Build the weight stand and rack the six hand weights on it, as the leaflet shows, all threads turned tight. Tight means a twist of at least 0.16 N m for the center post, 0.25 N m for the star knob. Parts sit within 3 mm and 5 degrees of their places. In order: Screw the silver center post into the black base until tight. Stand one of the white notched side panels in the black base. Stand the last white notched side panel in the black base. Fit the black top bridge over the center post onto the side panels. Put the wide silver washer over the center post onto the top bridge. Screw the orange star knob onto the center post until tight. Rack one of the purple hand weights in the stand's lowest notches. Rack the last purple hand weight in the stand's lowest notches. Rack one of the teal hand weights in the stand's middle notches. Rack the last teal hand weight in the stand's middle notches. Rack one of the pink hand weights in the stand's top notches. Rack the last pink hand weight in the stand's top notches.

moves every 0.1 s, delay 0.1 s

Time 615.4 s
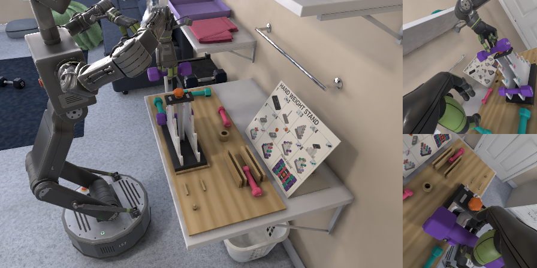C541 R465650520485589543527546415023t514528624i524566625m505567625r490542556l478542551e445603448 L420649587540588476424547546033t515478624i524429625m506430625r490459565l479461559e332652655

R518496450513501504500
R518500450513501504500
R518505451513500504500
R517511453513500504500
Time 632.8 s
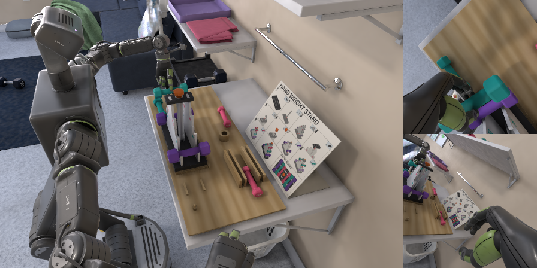C541 R509648325518588544532453582033t515523624i524571626m506571626r490540566l479539560e437641320 L460693553521563425519422440020t515469623i524433625m506433626r490457556l478458551e380660577

L509495458494499498500
L507496467496500499500
L505497476497500499500
L502497489498500499500
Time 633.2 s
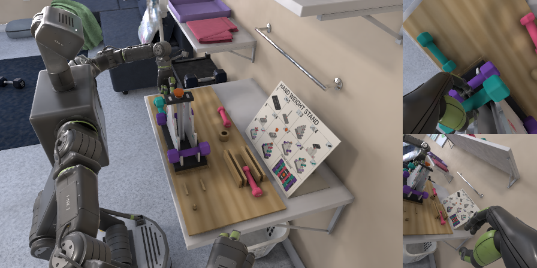C541 R509648325518588544532453582033t515523624i524571626m506571626r490540566l479539560e437641320 L465692531524554419517416449020t515468623i524433625m506433626r490457556l478458551e387665575

L500497498
hold
hold
L501500495500501500500
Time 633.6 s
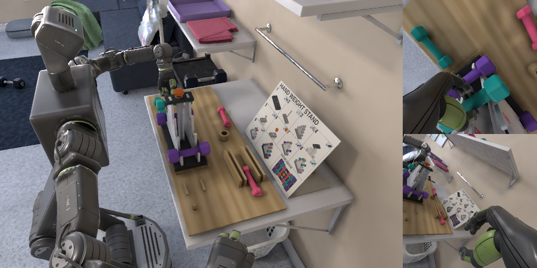C541 R509648325518588544532453582033t515523624i524571626m506571626r490540566l479539560e437641320 L466692528524553419517415450020t515468623i524433625m506433626r490457556l478458551e388666575

L503504489501502501500t505464482m499524488
L503506489501502501500
L502506492501502500500
L500507496
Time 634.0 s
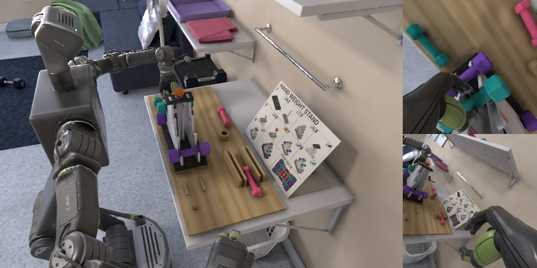C541 R509648325518588544532453582033t515523624i524571626m506571626r490540566l479539560e437641320 L467695524522554419517416449020t516468623i524433625m508433626r490457556l478458551e392669574

L498507499
L498505501
L499505501t504472488i497518494m497519491
L499503500t501490497i499506499m499507498
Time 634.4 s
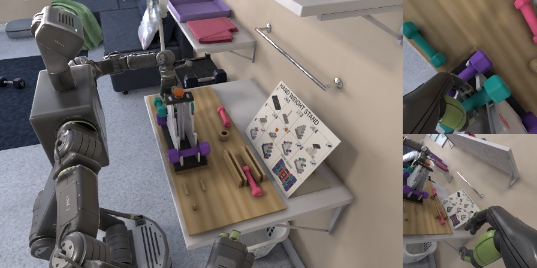C541 R509648325518588544532453582033t515523624i524571626m506571626r490540566l479539560e437641320 L468698523521554419516416448020t516468623i524433625m509433626r490457556l478458551e392670573

Lt500501500i500499500m500499500
Lt500503500i500497500m501496500
L499501500t500503500i500496500m501496500
hold
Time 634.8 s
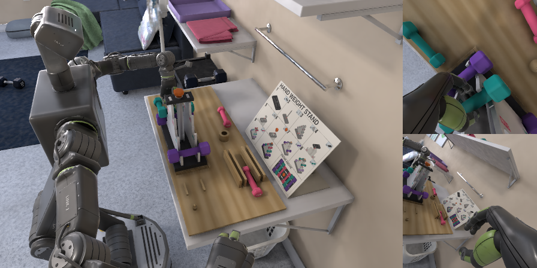C541 R509648325518588544532453582033t515523624i524571626m506571626r490540566l479539560e437641320 L468699523521554419516416448025t516471624i524431625m508431626r490457556l478458551e392671573

L498500501i500499500m500499500
L498498503i500502500
L496493512
L493487521t500505500i500499500m500498500r500501502l500501501
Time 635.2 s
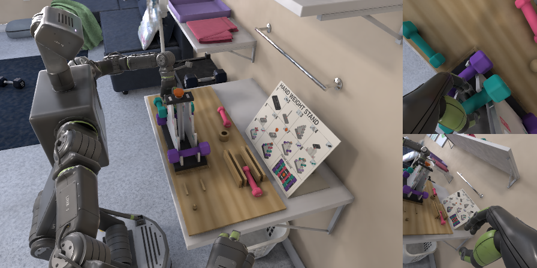C541 R509648325518588544532453582033t515523624i524571626m506571626r490540566l479539560e437641320 L468699523521554419516416448029t516473624i524429625m509429626r490457556l478458551e392671573

L492487525502504501500t499505501i500497500m499498500r501503503l500500503
L491491525505509501500m498499500r500502506l500501503
L492498522508515501500r500501504l501502506
L492505519511520501500
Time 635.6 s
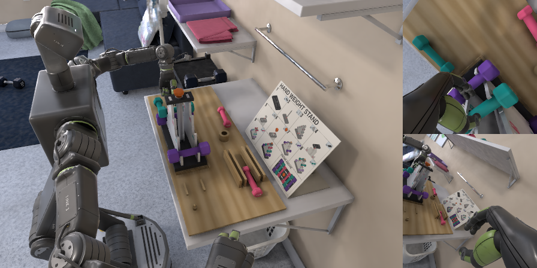C541 R509648325518588544532453582033t515523624i524571626m506571626r490540566l479539560e437641320 L465695533515557419513418444035t515478624i524428626m508427626r490460559l478459553e389666575

L492508517512523500500r500500502l500500503
L491509517513523499500r500500502l500500502e502492502
L490509518513524498500r500500502e498487504
L490509518512524497500r500500502l501501502e494490504
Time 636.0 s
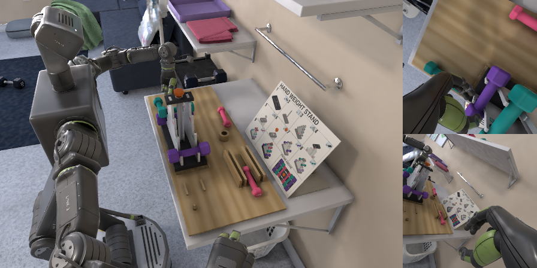C541 R509648325518588544532453582033t515523624i524571626m506571626r490540566l479539560e437641320 L460699541490571430493429430036t515478625i524428626m507427626r490460563l478460558e391664575

L490509517512524496500r500500502
L489509517512524494500r500500502
L489509517511524493500
L488510516510524492500
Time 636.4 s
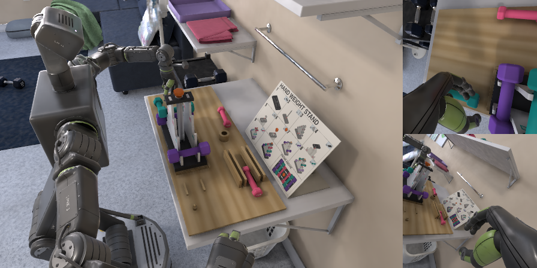C541 R509648325518588544532453582033t515523624i524571626m506571626r490540566l479539560e437641320 L456703549472583452461445426036t515478625i524428626m507427626r490460565l479461560e386660577

L488510517509524491500
L488509517509524490500
L488509517508523490500
L488509517506522490500
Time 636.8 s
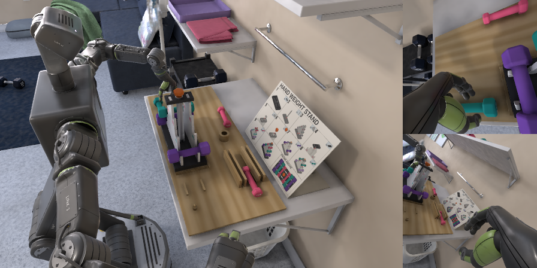C541 R509648325518588544532453582033t515523624i524571626m506571626r490540566l479539560e437641320 L451708557470591473434460437036t515478625i524428626m507427626r490460566l479461560e374654578

L489508515505521490500
L490507513504518491500
L492505511502513493500
L495504508501509494500
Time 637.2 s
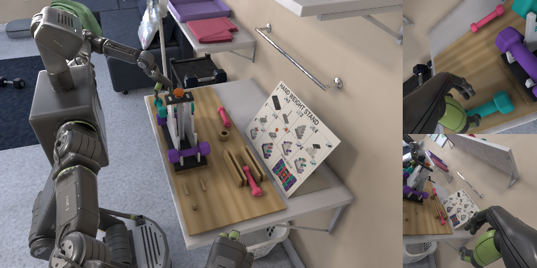C541 R509648325518588544532453582033t515523624i524571626m506571626r490540566l479539560e437641320 L447712565479597493410478463036t515478625i524428626m507427626r490460566l479461560e362643577

L498502504500505496500
L499500502
hold
hold
